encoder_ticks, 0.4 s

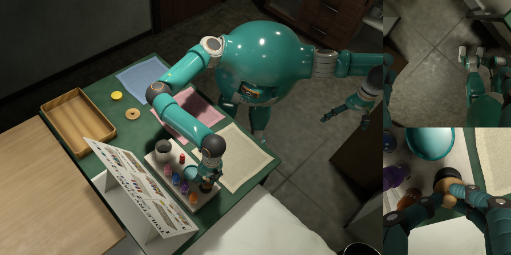R joints 110 59 -64 84 -89 98 107, 586 -180 98, 0 0 -100, -56 83 0, 7, tips 0 -12 145, 12 11 146, -12 13 146. L joints 142 108 -80 133 -57 102 -32, 331 301 223, 0 0 -100, 0 -100 0, 126, tips 0 75 145, 12 -74 147, -12 -74 147. Torso joints 355. Base. Camera 1049 -225 1057, -58 -3 -81, -13 99 5
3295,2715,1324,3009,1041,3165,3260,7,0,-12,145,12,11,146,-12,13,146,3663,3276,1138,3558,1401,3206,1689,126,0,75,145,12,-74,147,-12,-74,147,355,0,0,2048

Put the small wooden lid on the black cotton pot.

3292,2715,1322,3010,1037,3162,3260,0,0,-6,142,12,6,144,-12,7,144,3663,3276,1138,3558,1401,3206,1689,126,0,75,145,12,-74,147,-12,-74,147,355,0,0,2048
